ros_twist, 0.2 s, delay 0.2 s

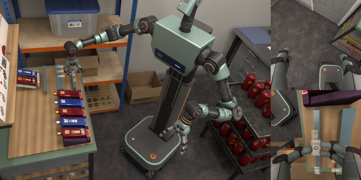R 416 -578 97, -3 1 -100, 86 -50 -3, 16, tips 0 -17 129, 12 18 131, -12 16 130. L 421 309 212, 43 0 -90, 0 -100 0, 126, tips 0 75 145, 12 -74 147, -12 -74 147. Base. Camera 1190 547 1331, -58 -41 -71, -67 73 13

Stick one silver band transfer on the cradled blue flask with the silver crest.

right_twist: {linear: {x: 0.122, y: 0.224, z: 0.018}, angular: {x: -0.11, y: -0.18, z: 0.01}}
right_gripper: {position: 0.017}
right_thumb: {thumb_x: 0.000, thumb_y: 0.000, thumb_z: 0.000}
right_index: {index_x: 0.000, index_y: 0.000, index_z: 0.000}
right_middle: {middle_x: 0.000, middle_y: 0.000, middle_z: 0.000}
left_twist: {linear: {x: 0.001, y: 0.002, z: -0.001}, angular: {x: 0.00, y: 0.00, z: 0.00}}
left_gripper: {position: 0.126}
left_thumb: {thumb_x: 0.000, thumb_y: 0.000, thumb_z: 0.000}
left_index: {index_x: 0.000, index_y: 0.000, index_z: 0.000}
left_middle: {middle_x: 0.000, middle_y: 0.000, middle_z: 0.000}
cmd_vel: {linear: {x: 0.000, y: 0.000}, angular: {z: 0.00}}
